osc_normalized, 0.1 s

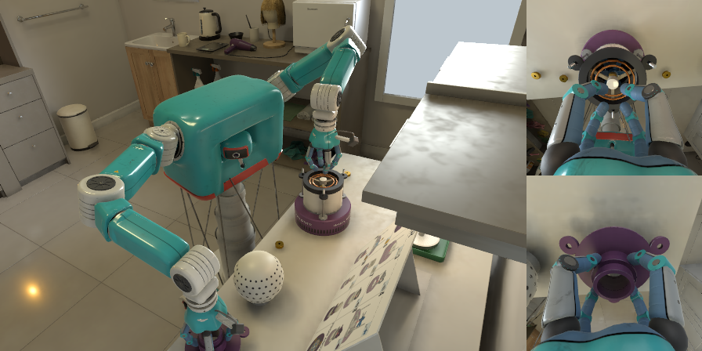R 522 -500 62, 0 0 -100, -61 -79 0, 52, tips 0 -32 123, 32 0 123, 0 33 123, -34 0 123. L 423 32 197, 0 -1 -100, 79 -62 1, 28, tips 0 21 123, 21 0 123, 0 -21 123, -21 0 123. Base. Camera 961 -734 783, -60 58 -55, 72 69 -6

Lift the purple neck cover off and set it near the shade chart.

[0.003, -0.004, -0.048, -0.002, -0.007, -0.013, 0.41, 0.000, 0.000, 0.000, 0.000, 0.000, 0.000, 0.000, 0.000, 0.000, 0.000, 0.000, 0.000, 0.000, 0.000, 0.000, 0.000, 0.000, 0.000, 0.55, 0.000, 0.000, 0.000, 0.000, 0.000, 0.000, 0.000, 0.000, 0.000, 0.000, 0.000, 0.000, 0.000, 0.000, 0.000]
